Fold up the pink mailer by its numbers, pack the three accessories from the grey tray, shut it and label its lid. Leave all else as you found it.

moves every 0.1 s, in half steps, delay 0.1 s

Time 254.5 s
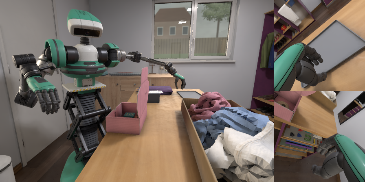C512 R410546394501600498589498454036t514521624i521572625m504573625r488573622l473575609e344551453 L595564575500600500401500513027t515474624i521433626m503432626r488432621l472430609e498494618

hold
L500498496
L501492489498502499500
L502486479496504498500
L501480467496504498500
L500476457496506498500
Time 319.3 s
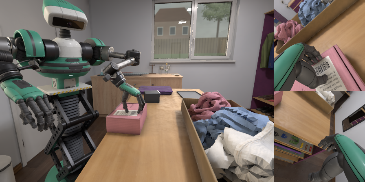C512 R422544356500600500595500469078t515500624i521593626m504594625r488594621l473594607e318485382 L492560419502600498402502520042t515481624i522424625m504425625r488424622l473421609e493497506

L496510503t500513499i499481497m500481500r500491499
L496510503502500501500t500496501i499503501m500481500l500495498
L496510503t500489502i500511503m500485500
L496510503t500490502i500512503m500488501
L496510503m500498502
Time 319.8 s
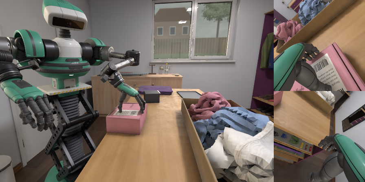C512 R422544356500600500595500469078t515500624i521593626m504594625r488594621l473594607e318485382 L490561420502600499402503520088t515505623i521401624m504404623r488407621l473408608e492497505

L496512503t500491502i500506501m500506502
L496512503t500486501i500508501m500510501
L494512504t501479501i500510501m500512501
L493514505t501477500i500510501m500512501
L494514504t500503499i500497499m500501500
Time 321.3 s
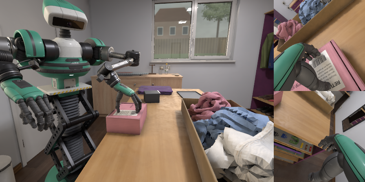C512 R422544356500600500595500469078t515500624i521593626m504594625r488594621l473594607e318485382 L486561420503600498402503520080t515500624i521407625m504403625r488407621l473406608e492498505

Lm500506501
Lm500507501
L496514503501500498500t500498500
Lm500508501
L496516503499500497500
L496516503500500496500t500497501m500508500
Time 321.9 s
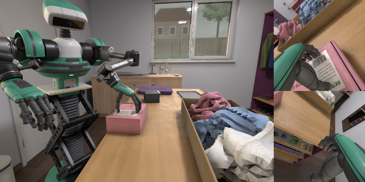C512 R422544356500600500595500469078t515500624i521593626m504594625r488594621l473594607e318485382 L486560420504600498402504520080t515500624i521407625m504405626r488407621l473406608e492498505

hold
Lt500496501
Lm500497500
Lm500495499
Lm500494499
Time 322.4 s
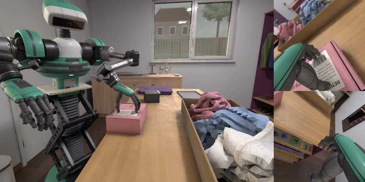C512 R422544356500600500595500469078t515500624i521593626m504594625r488594621l473594607e318485382 L486560420504600498402505520075t515499624i521407625m504412626r488407621l473406608e492498505

hold
L501514503m500499500
L500504504
L498488504
L499464502501500498500
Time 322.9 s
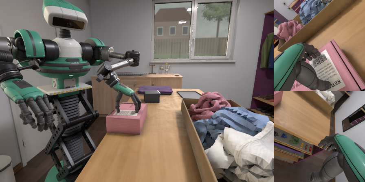C512 R422544356500600500595500469078t515500624i521593626m504594625r488594621l473594607e318485382 L486560421504600498402505520077t516498625i521407625m504407625r488407621l473406608e492498505

L498444504499500502500t500501500
L499442515499500502500e510470516
L503448533
L508454556
L509460574
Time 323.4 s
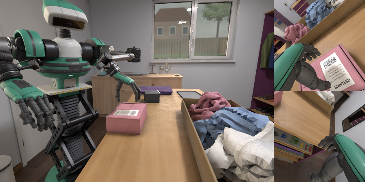C512 R422544356500600500595500469078t515500624i521593626m504594625r488594621l473594607e318485382 L486547426504600498402504520077t515498625i521407625m504407625r488407621l473406608e494492509

L511462584
L510462586e513478585
L511464584e506478584
L510468577e502482580
L507476560
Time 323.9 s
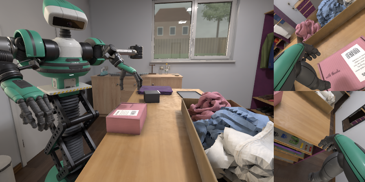C512 R422544356500600500595500469078t515500624i521593626m504594625r488594621l473594607e318485382 L489536448504600498402504520077t515498625i521407625m504407625r488407621l473406608e498487530

L505484539
L503492517502500501500
L500498504
hold
hold
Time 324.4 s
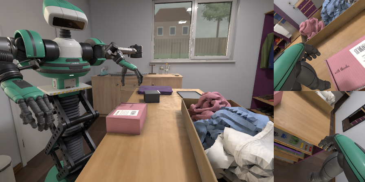C512 R422544356500600500595500469078t515500624i521593626m504594625r488594621l473594607e318485382 L490533455503600498402504520077t515498625i521407625m504407625r488407621l473406608e498486540

hold
hold
hold
hold
hold
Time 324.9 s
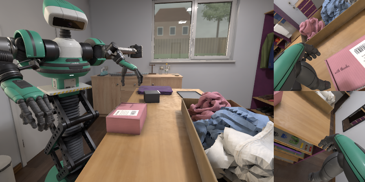C512 R422544356500600500595500469078t515500624i521593626m504594625r488594621l473594607e318485382 L490533455503600498402504520077t515498625i521407625m504407625r488407621l473406608e498486540

hold
hold
hold
hold
hold
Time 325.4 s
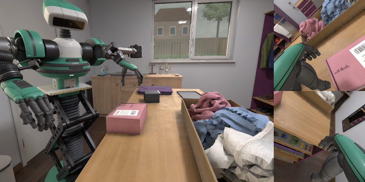C512 R422544356500600500595500469078t515500624i521593626m504594625r488594621l473594607e318485382 L490533455503600498402504520077t515498625i521407625m504407625r488407621l473406608e498486540

done
